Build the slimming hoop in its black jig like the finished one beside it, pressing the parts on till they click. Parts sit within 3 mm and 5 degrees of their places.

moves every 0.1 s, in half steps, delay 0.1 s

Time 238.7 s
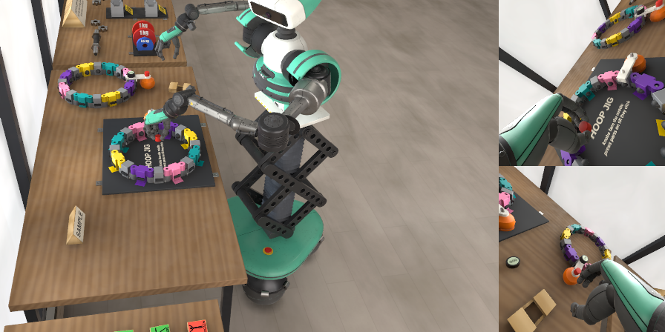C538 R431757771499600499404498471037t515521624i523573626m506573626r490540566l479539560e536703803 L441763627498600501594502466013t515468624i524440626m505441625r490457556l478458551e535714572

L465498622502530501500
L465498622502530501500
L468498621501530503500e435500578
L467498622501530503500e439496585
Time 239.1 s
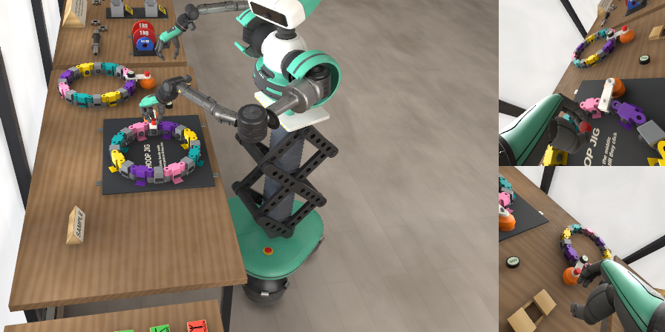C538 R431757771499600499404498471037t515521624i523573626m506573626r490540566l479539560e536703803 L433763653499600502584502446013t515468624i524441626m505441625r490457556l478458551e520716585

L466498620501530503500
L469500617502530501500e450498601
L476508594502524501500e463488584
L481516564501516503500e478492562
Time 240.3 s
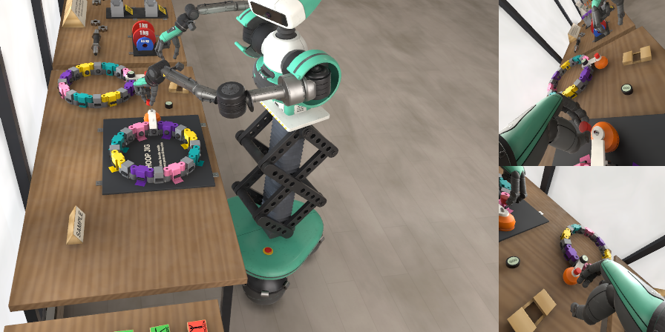C538 R431757771499600498404498471037t515521624i523573626m506573626r490540566l479539560e536703803 L424765687499600503564503423013t515468624i524441626m505441625r490457556l478458551e504715614

L509502499498500499500
L509504499497500497500
L509504499497500497500
L506516500
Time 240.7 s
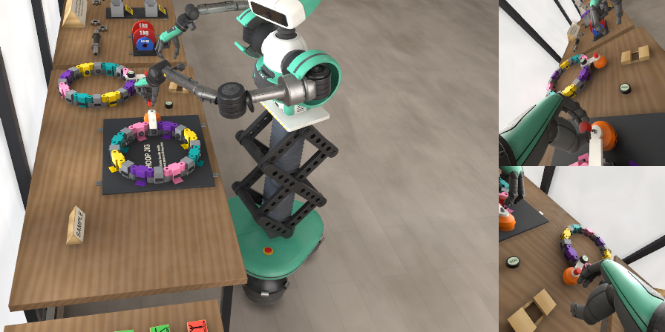C538 R431757771499600498404498471037t515521624i523573626m506573626r490540566l479539560e536703803 L425766687500600502564502423013t515469624i524441625m507441625r490457556l478458551e504715614

L502526501
L500526500
L500516500
L500508500
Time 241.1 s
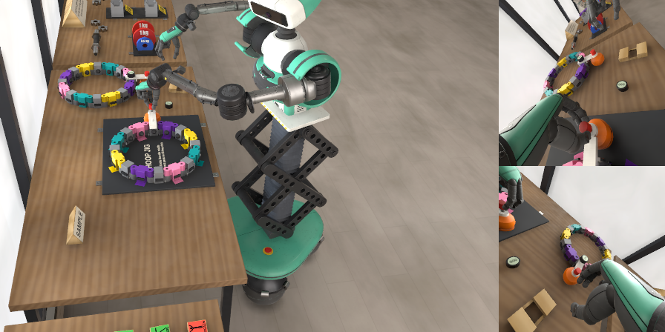C538 R431757771499600498404498471037t515521624i523573626m506573626r490540566l479539560e536703803 L426770687500600501564501423013t515469624i524441625m507441625r490457556l478458551e505717614

hold
hold
hold
L500504500t503477492i497514495m499509497
L500508500t502480493i497512496m499508497
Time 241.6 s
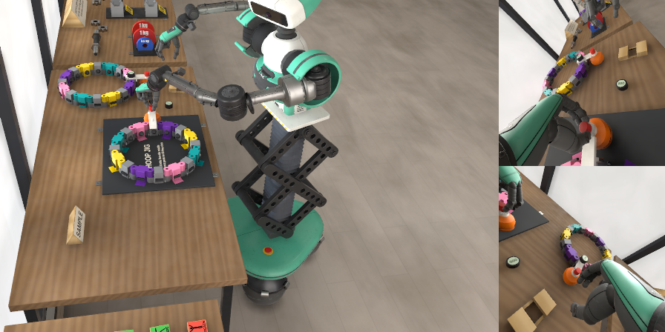C538 R431757771499600498404498471037t515521624i523573626m506573626r490540566l479539560e536703803 L426771687500600501564501423013t515469624i524441625m507441625r490457556l478458551e505717614

Lt501493498i499504499m500503499
Lt500501500i500499500m501499500
Lt500502500i500499500m501498500
Lt500502500i500498500m500498500
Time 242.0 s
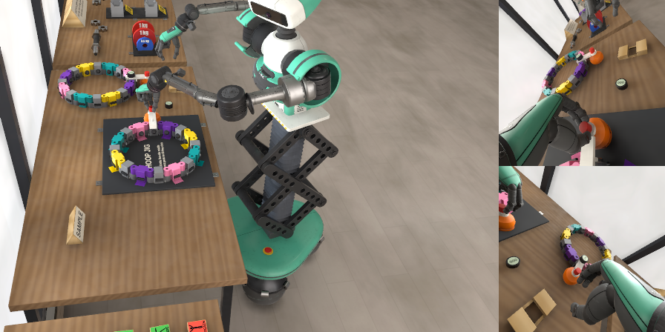C538 R431757771499600498404498471037t515521624i523573626m506573626r490540566l479539560e536703803 L426773687500600501564501423016t515470624i525439626m507440625r490457556l478458551e505718615

Lt500502500m500497500
Lt500504500i500494500m500495500r500501501l500501501
Lt500503500r500501502
Lt500501500r500502506l501502505
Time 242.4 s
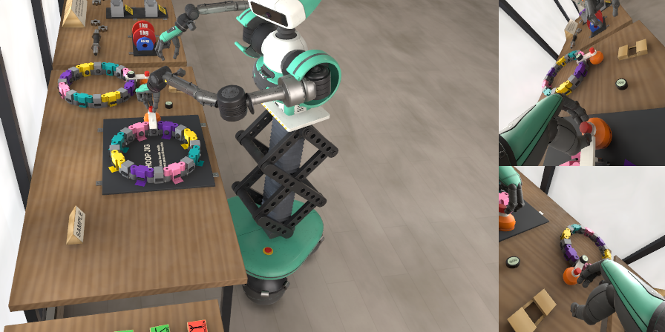C538 R431757771499600498404498471037t515521624i523573626m506573626r490540566l479539560e536703803 L426773687500600501564501423025t515474624i525434626m507434625r490458557l478459552e505718615

Li499499499r500501504l501501503
L501498498l501501505
L501490498r500500502l500501504
L500480500
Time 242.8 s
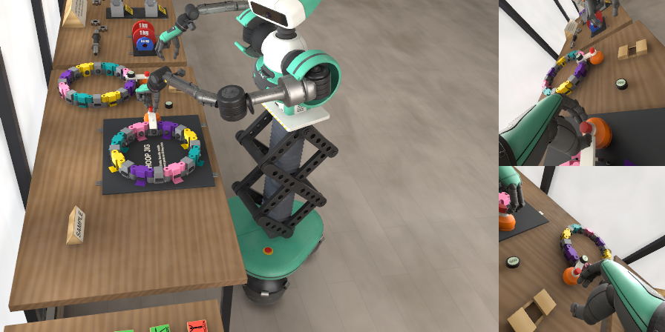C538 R431757771499600498404498471037t515521624i523573626m506573626r490540566l479539560e536703803 L426772687500600501564501423025t515474624i524433625m507434625r490459561l479461556e505718614

L502474501497500501500r500500502
L502476501r500500502l501500501
Lr500500502
Lr500500502
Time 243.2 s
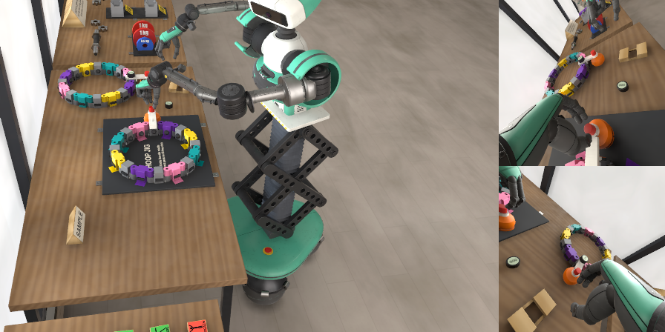C538 R431757771499600498404498471037t515521624i523573626m506573626r490540566l479539560e536703803 L426768687500600500564500423025t515474624i524433625m507434625r490459564l479461559e505715614

L500498500r500500502
Lt500495500i500503500m500505500
hold
Lt500495500i500504500m500505500
Lt500495500i500504500m500505500
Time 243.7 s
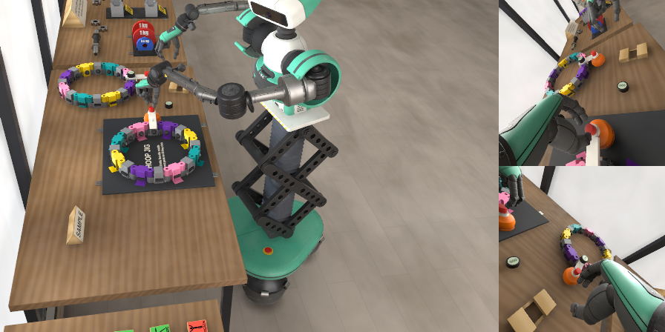C538 R431757771499600498404498471037t515521624i523573626m506573626r490540566l479539560e536703803 L426767687500600500564500423019t515470624i524435625m507437625r490459566l479461559e505715614

Lt500496500i500504500m500505500
Lt500495500i500504500m500505500
Lt500495500i500504500m500506500
Lt500495500i500504500m500506500
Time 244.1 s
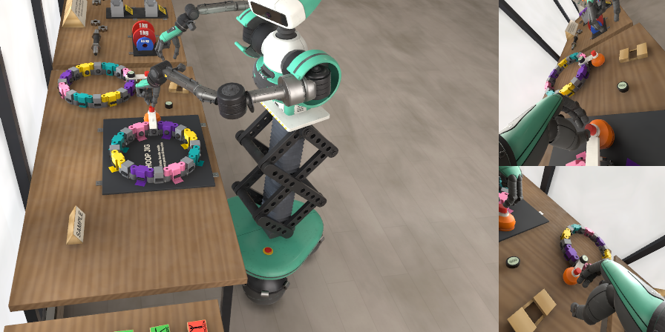C538 R431757771499600498404498471037t515521624i523573626m506573626r490540566l479539560e536703803 L426767687500600500564500423007t515464625i524441625m507444626r490459566l479461559e505715614

Lt500495500i500504500
Lt500495500i500504501
L500504500i500504500
L500512500t500498499m499502499
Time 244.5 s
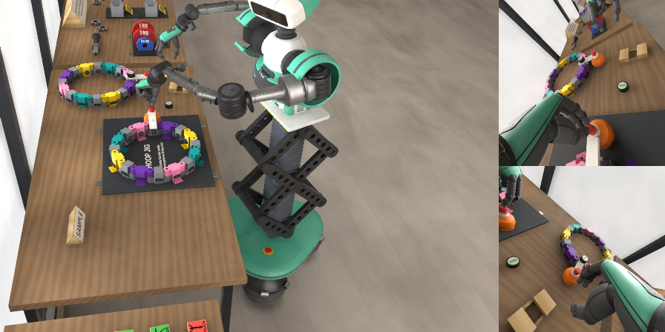C538 R431757771499600498404498471037t515521624i523573626m506573626r490540566l479539560e536703803 L426767687500600500564500423000t515459625i524445626m507448626r490459566l479461559e505715614

L500518500t501491497i499504498m499505498r500500499
L500520500t501489496i499504498m499506497r500500497l500500497
L501524498t501491497i499502499m500504498
L500532500t502481492i498507497m499508495r500500497
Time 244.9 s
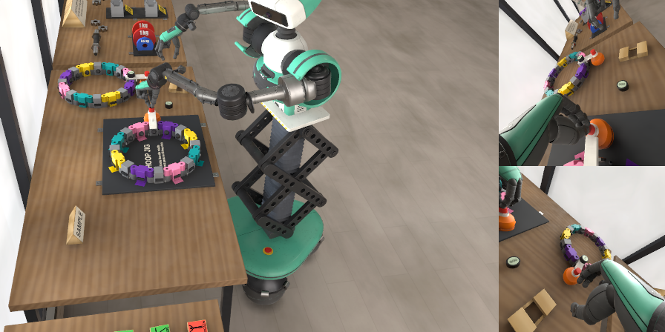C538 R432757771499600498404498471037t515521624i523573626m506573626r490540566l479539560e536703803 L426769687499600500564500423000t515458624i523448625m506450625r490459565l479461558e505716614

L500534500t503472487i497511495m499513493r500500497l501499498
Lt503473487l501499498
L497534501i498511495r500500497l501499498
Ll500500498
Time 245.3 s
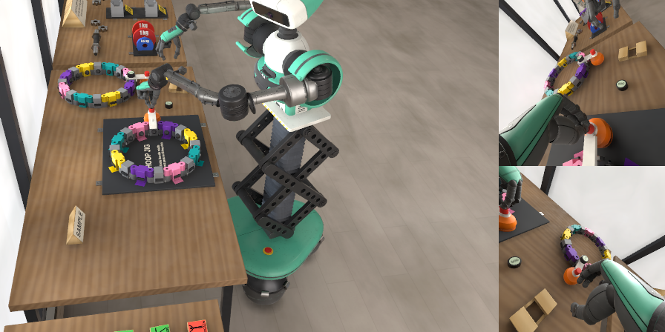C538 R432757771498600499404498471037t515521624i523573626m506573626r490540566l479539560e536703803 L426770687499600500564501423000t515455624i523449624m504453624r490460560l479460554e505717614

Lr500499497l500500498
R494504489498490499500t500495500i501505500m500505500 L497524501l500499498
R493508467500474500500t500492500i501508500m500509500 L500508500500500500500r500499498e502496490
R495512442501454498500i500507500 L501486496l500499499
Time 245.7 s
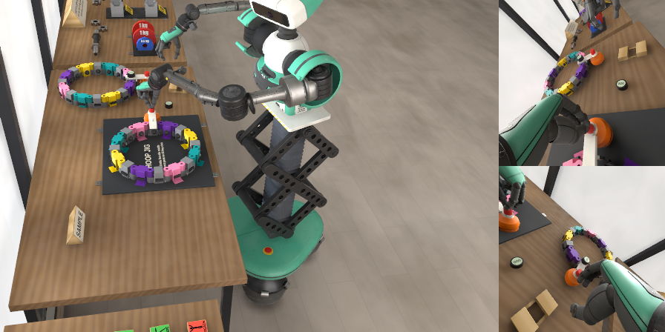C538 R432758768499600498407498463046t515516624i524577626m506577626r490540566l479539560e534703803 L427770687499600500564501423000t515454623i524449624m504454624r490459557l479459552e505716614

R499512416501436498500e447516505 L504458491502498501500r499499499
R502510402500424500500e436518505 L511436466501490503500r499499499l500499499
R504510396501420503500 L521436429500482500500
R505514394501418503500 L530454396500474500500r500499499
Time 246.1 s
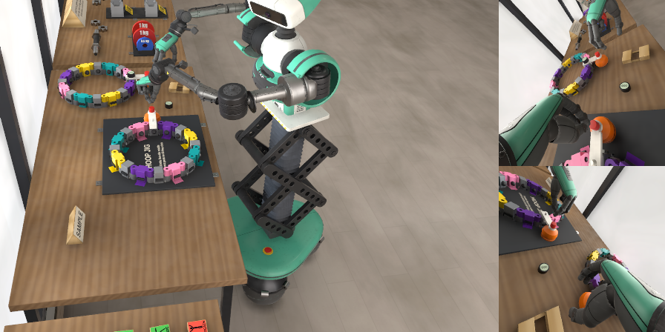C538 R432761749500600499438499422053t515513624i523581626m506582626r490540566l479539560e521706804 L429759680499600500569501428000t515452623i524448625m504454624r490458556l478458551e507711604

R503516394500418500500 L533478378500470500500e553480398
R502530402500426500500 L535496372501468498500e561486404
R502556417499436502500 L537502373499466497500e567490412
R503572443499456502500 L539502373499466497500t503481490i497510495m501507495r500499499l500500499e572494421
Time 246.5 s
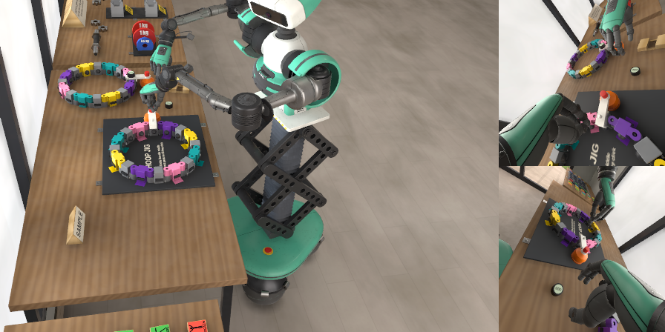C538 R432766730500600500482500402053t515513624i523581626m506582626r490540566l479539560e504706801 L435757657498600500582502443000t515452623i524448625m504454623r490457556l478458551e516708588

R501568475499480502500 L539502373501466498500t501489495i498506498m501503498r500499498l500499498e575496429
R501546496 L537500373501468498500t500499499i499502500m502498501r500499498e579494436
R501522503 L537502373499468497500t499503500i500501500m502496502r499500500l500500501e579496445
L537500373499468497500i500501500r500501503l501501503e581496452
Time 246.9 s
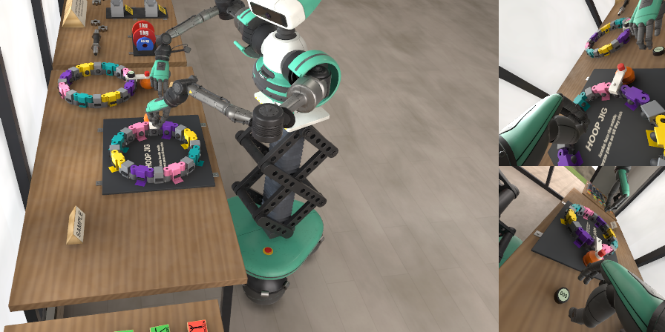C538 R432778725499600500497500400053t515513624i523581626m506582626r490540566l479539560e493706798 L443757630499600500594501465000t516453623i524446626m505454623r490456554l478457549e532707572

L537502373501466498500t498501500r500502504l501502504e580496460
L537502373501466498500r500501504e577498468
L536500375498468499500t498502500l501501502e575498473
L536502376498468499500m500497502r500501502e568496479
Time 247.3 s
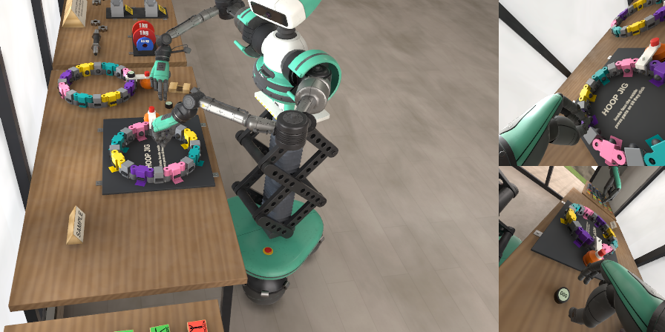C538 R432778725499600500497500400053t515513624i523581626m506582626r490540566l479539560e493705797 L451757603499600501599501489000t516453622i525445626m505454623r490458559l478459553e550707564

L535500378498468499500t499502500i499502499m499497502l500500501e564494484
R500498500 L532498392501472498500l500500501e554494489
L527500416501478498500
L517500446498486499500m500497501
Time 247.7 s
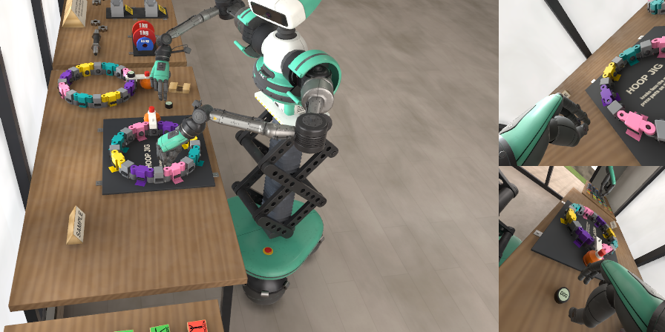C538 R432778725499600500496500400053t515513624i523581626m506582626r490540566l479539560e493705798 L458757579500600501599500510000t516454622i524446626m505453624r490459560l478460554e563706560

L507500477
hold
hold
hold
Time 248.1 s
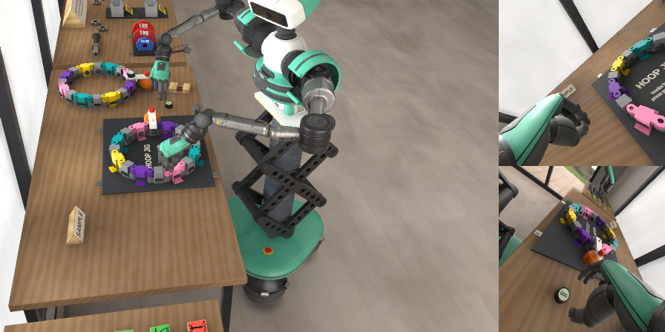C538 R432778725499600500496500400053t515513624i523581626m506582626r490540566l479539560e494706798 L459757574500600500599500514000t516454622i524446626m505453624r490459560l478460555e567706560

R513516499501500498500
R523534501
R523540502
R514538501
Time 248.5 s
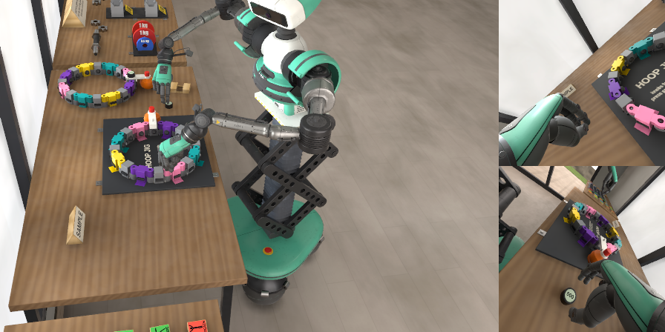C538 R435783725500600500497500400053t515513624i523581626m506582626r490540566l479539560e494706798 L459757574500600500599500514000t516454622i524446626m505453624r490459560l478460555e566706560

R508536501
R502532501
R500520500 Lm500497502
Lt499502500
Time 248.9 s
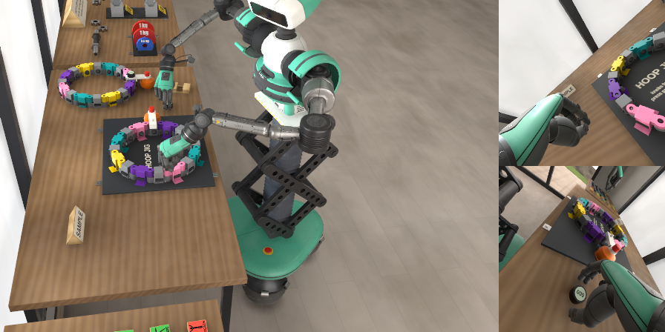C538 R437790725500600500497500400053t515513624i523581626m506582626r490540566l479539560e493706797 L459757574500600499599500514000t516454622i524446626m505453624r490459560l478460555e566706560

hold
Rt500504500i500497500m500497500
Rt500510500i500492500m500491500
Rt500513500i500488500m500487500 Li499502499
R500500500t500511500i500488500m500487500
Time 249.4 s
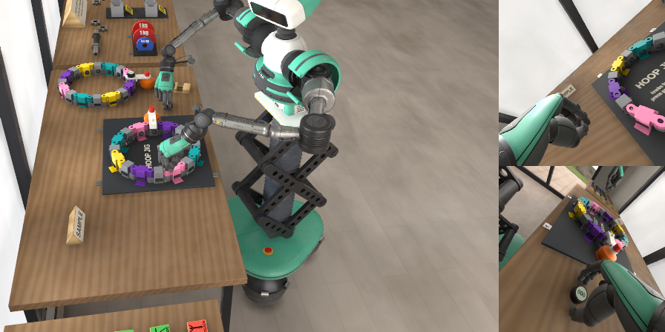C538 R437790725500600500497500400046t515517624i523577626m506578626r490540566l479539560e492706797 L459757574500600499599500514000t516455622i524446626m505452625r490459560l478460555e566706560

Rt500510500i500487500m500487500
Rt500498500i500494500m500499499
Rt501505499i500499499m500497498
Rt502514496i499498498m500495497r500500497l500501498
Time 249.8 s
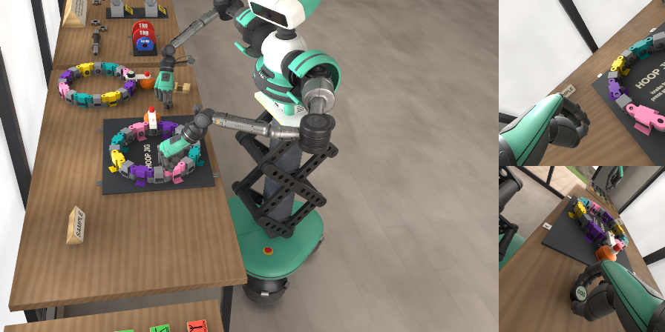C538 R437790725500600500497500400028t514523625i524565626m506567627r490540566l479539560e492706797 L459757574500600499599500514000t516455622i524446625m505452625r490459560l478460555e566706560

Rt502516496i499497498m500494498l501500497
Ri499495499r500500497l501500497 Lt499500500
Ri499493499m500492498r500500497l501500497 Li500502499
Rr500500497
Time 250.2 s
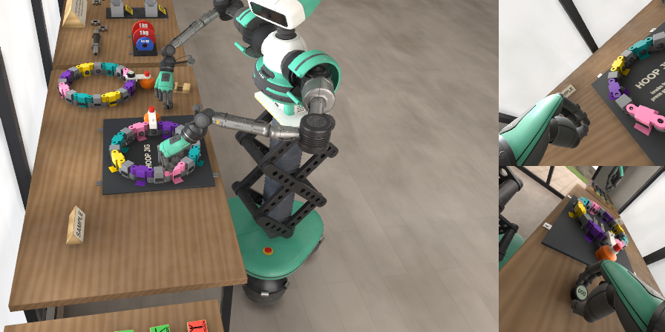C538 R437790725500600500497500400026t515526624i524567625m506567626r490540563l479539557e492706797 L459757574500600499599500514000t516455622i524446625m505452625r490459560l478460555e566706560

Rt500513497r500500497l500500498 Lm500499500
R500494500r500501497l500500498
R500474500 Li499502500
R501448498r500501497l500501498
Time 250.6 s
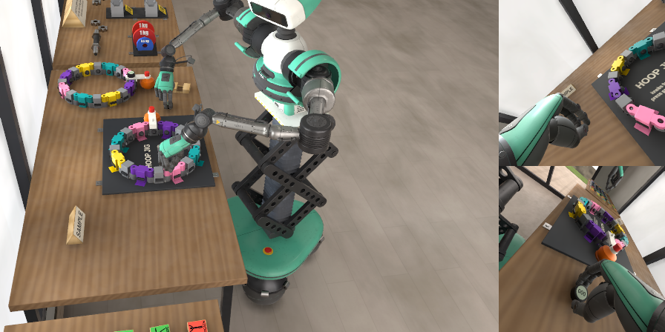C538 R437790725500600500497500400026t515526624i524566626m506567626r490540560l479539554e492706797 L459757574500600499599500514000t516455622i524447625m505452625r490459560l478460555e566706560

R500416494501504498500 L500498500
R500396485501512498500
R495408453500534500500t502514496m499492497r500501499l500501499
R490434421500556500500t502517495i499492497m499490496
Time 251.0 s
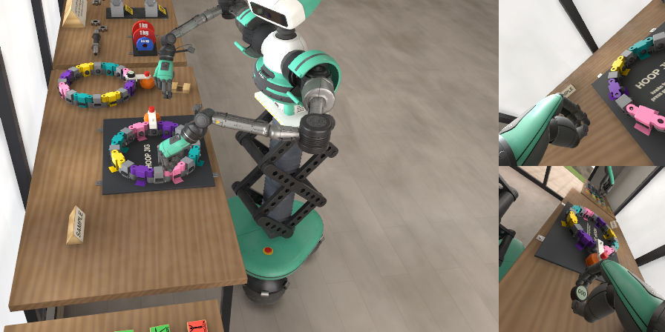C538 R436774723500600500493500400026t515526624i524566626m506567626r490541557l478540552e497705799 L459757574500600499599500514000t516455622i524447626m505452625r490459560l478460555e566706560

R487464407501566498500t502519495i499491497r500501499l500501499
R488488409500566500500r500501499
R489500412500564500500
R489500412499562502500
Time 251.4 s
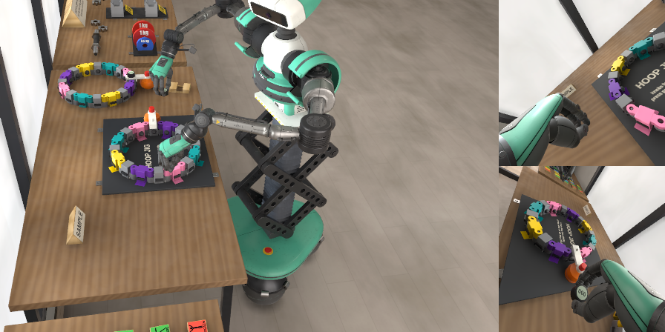C538 R434765706500600501451501413025t515526624i524565625m506567625r490542556l478541551e491704796 L459757574500600499599500514000t516455622i524447626m505452625r490459560l478460555e566706560

R489500412499564502500e409498436
R487500407499568502500e397492412
R483500396501576503500e383490377
R485508402501572503500e396496365
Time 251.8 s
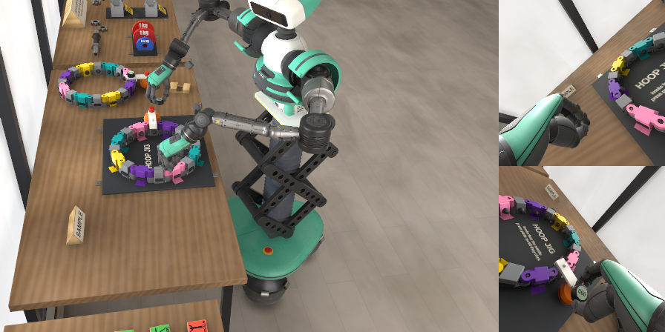C538 R431764687500600499417499444025t515526624i524565625m506567625r490542556l478542551e472703783 L459757575500600499599500514000t516455622i524447626m505452625r490459560l478460555e566706560

R489518425501554503500
R495520457502532501500
R500512485500514500500
Rt501513497i499495499m500493498r499501500 L501498503
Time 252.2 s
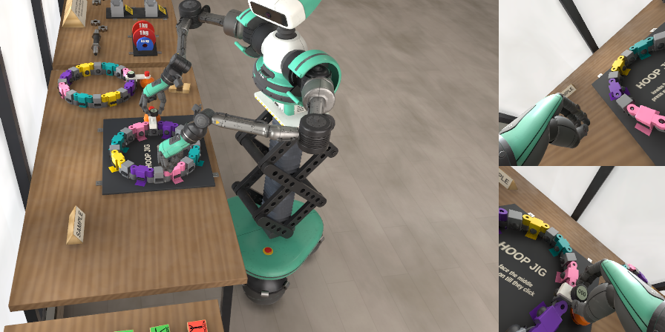C538 R429767670498600500402498480025t515526624i524565625m506567625r490542556l478542551e457704760 L459757574500600500599500514000t516455622i524447626m505452625r490459560l478460555e566705560

hold
hold
hold
hold
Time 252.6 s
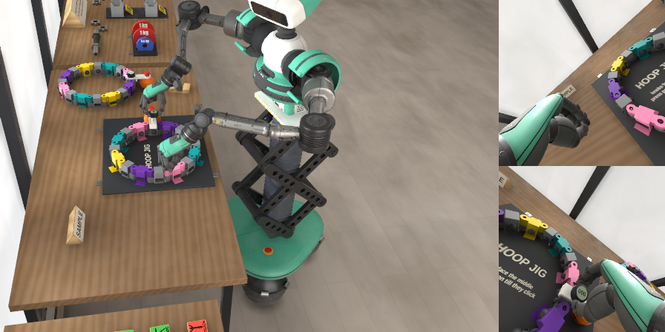C538 R429768670498600499402498482026t515526624i524566625m506567626r489543556l478542551e456704760 L459757574500600499599500514000t516455622i524447626m505452625r490459560l478460555e566705560

hold
R499500497502502501500
R495502496503502503500
R494504493503502503500
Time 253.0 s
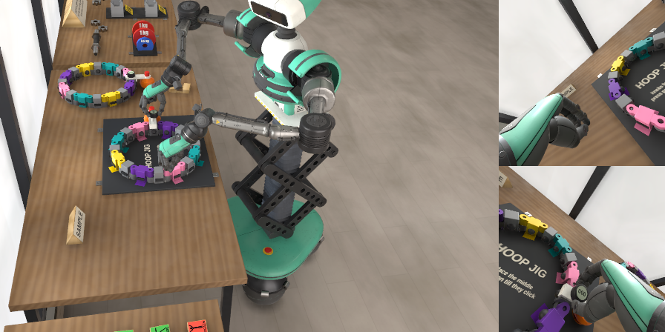C538 R429768670498600500402498482026t515526624i524566625m506567626r489543556l478542551e456704759 L459757574500600499599500514000t516455622i524447626m505452625r490459560l478460555e566705560

R493504495503502503500
R496510499
R500518500
R502520501
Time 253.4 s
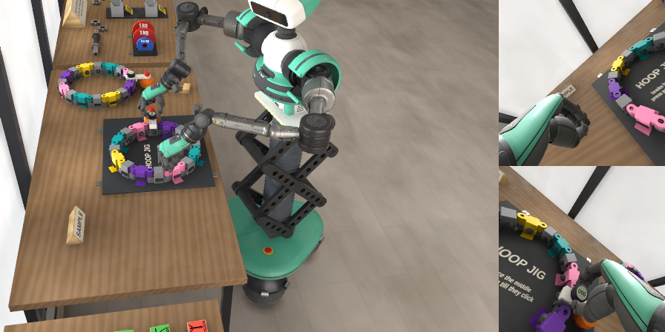C538 R428770669496600502401496483026t515526624i524566625m506567626r489543556l478542551e455705757 L459757574500600499599500514000t516455622i524447626m505452625r490459560l478460555e566705560

R500514500
hold
R500500500
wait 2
R502502501t501519495i499491498m500490497
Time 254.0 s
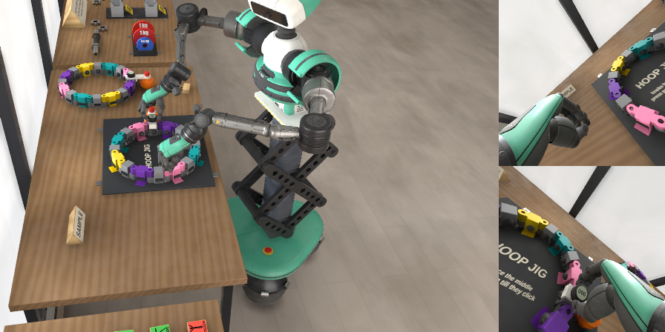C538 R428772669496600502401496483026t515526624i524566625m506567626r489543556l478542551e455706756 L459757574500600499599500514000t516455622i524447626m505452625r490459560l478460555e566705560

R504504501t500515496i499493498m500492497
Rt500505499i500498499m500497499
Rt500499500i500501500m500501500
Rt501498500i500502500m500501500
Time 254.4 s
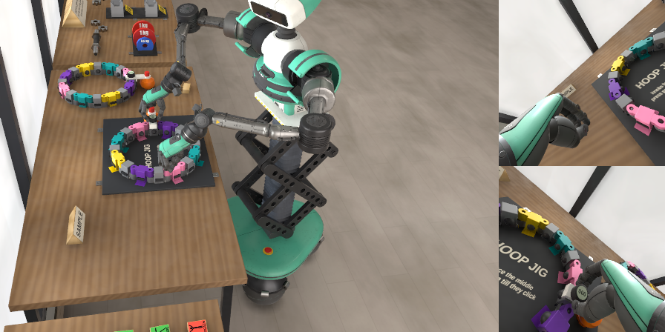C538 R428773669496600502401496483027t514525624i524566625m506568626r489543556l478542551e455706756 L459757574500600500599500514000t516455622i524447626m505452625r490459560l478460555e566705560

Rt501498500i500502500m500502500
Rt500498500i500503500m500502500
Rt500495500i500506500m500506500r500499501l500499501
Rt500495500i500507500m500506499r500500503
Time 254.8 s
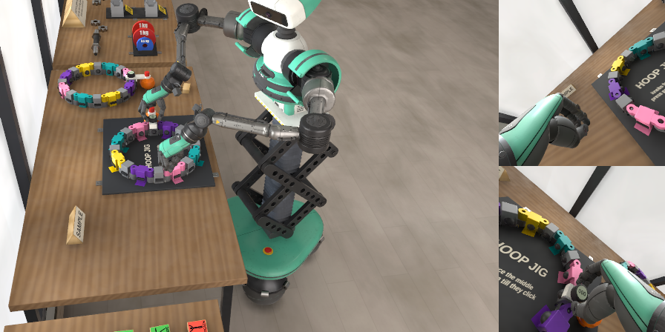C538 R428773669496600502401496483032t515523624i524569625m506570626r489543556l478542551e455706756 L459757574500600500599500514000t516455622i524447626m505452625r490459560l478460555e566705560

Rr500499504l501498505
Ri500502500l501499504
Rr501497504l501498504
R500490500r500498504l501500504
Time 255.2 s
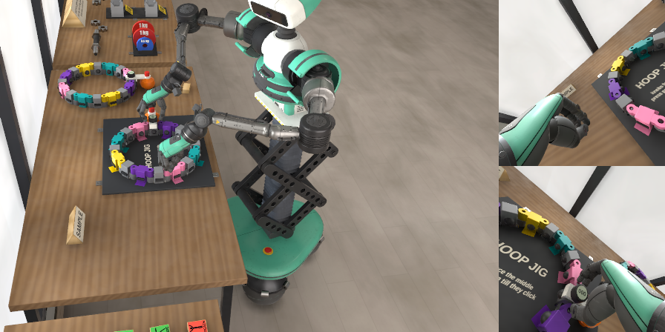C538 R428773669496600502401496483042t515518624i524575625m506576625r490542560l478539555e455706756 L459757574500600499599500514000t516455622i524447626m505452625r490459560l478460555e566705560

R500478500r500499505
R500472500498500495500r500500502l500500503
R500472500497500492500r500500502l500500501
R500482500
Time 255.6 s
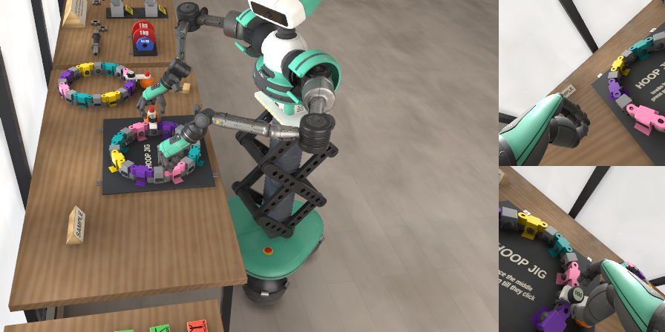C538 R428769669498600501401498483042t515518624i524575625m506576625r490540565l479539559e455705757 L459757574500600500599500514000t516455622i524447626m505452625r490459560l478460555e566705560

hold
Lt499499501
Rt500503500i500497500m500498500
Rt500508500i500492500m500492500
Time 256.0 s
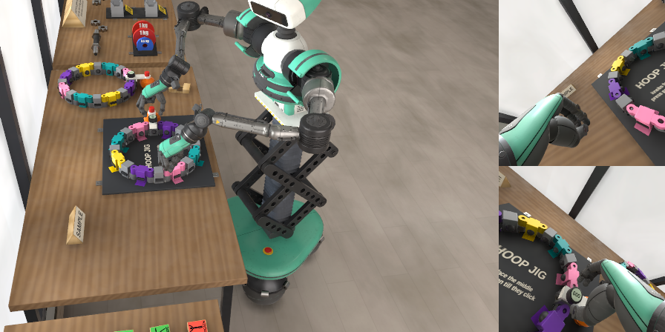C538 R428767669499600500401500483042t515518624i524575625m506576625r490540566l479539559e456704758 L459757574500600500599500514000t516455622i524446626m505451625r490459560l478460555e566705560

Rt500512500i500488500m500488500 Lt499500500
Rt500511500i500488500m500488500
Rt500509500i500494500m500495500
Rt500503500i500496500m500495500
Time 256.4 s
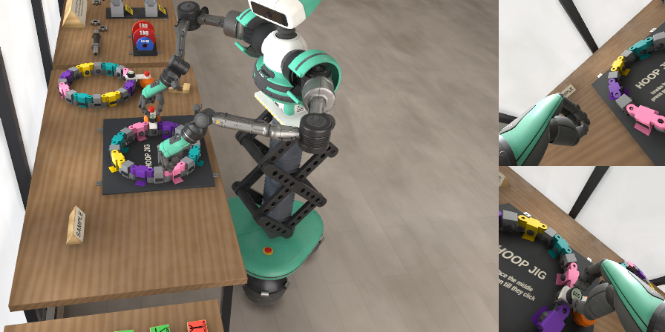C538 R428767669499600500401500483017t515530624i524562626m506563625r490540566l479539559e456704758 L459757574500600499599500514000t516455623i524446626m505451625r490459560l478460555e566705560

Rt500503500
Rt501505498i499495499m500496499r500500499
R500500500t500501500i500499500m500499500r500501500
R500506500
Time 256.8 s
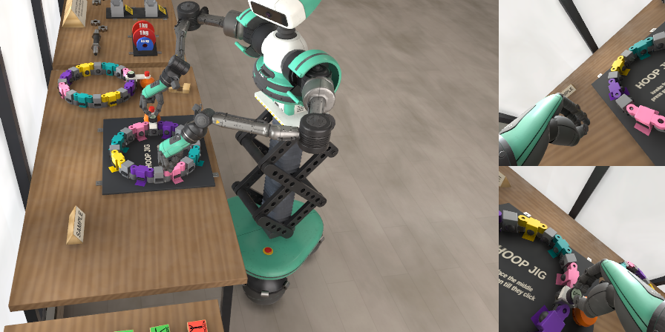C538 R428767669499600500401500483007t516536623i524558625m506559625r490540566l479539559e456704758 L459757574500600499599500514000t516455623i524446626m505451625r490459560l478460555e566705560

R500514500r500500501
R500520500e498500495
R502524501
R502532501501500498500t500501500
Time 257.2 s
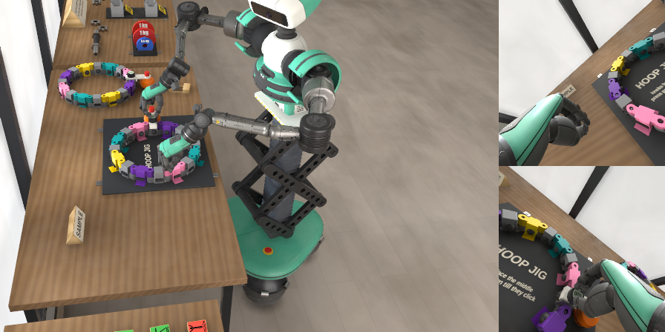C538 R428769669499600500401499483010t515533625i524558625m506558625r490540566l479539559e455704758 L459757574500600499599500514000t516455623i524446626m505451625r490459560l478460555e566705560

R501540503
R503540503i500502500m501502501
Rt501504499i500504501
Rt502505499
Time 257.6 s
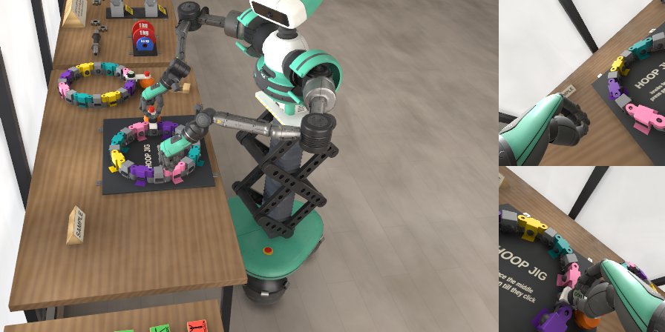C538 R428769668497600499401497484011t514532625i523557624m506558624r490540566l479539559e455705757 L460757575500600499599501514000t516455623i524446626m505451625r490459560l478460555e566705560

Rm501503502
R503534503t502508498i500502501m500500501r500500499
R501518503501500496500t503515496i500498499m499497499r500500497l500500498
R501500503500500500500t503521493i499494498m499493497l501500497
R498476506t503521492r500500497
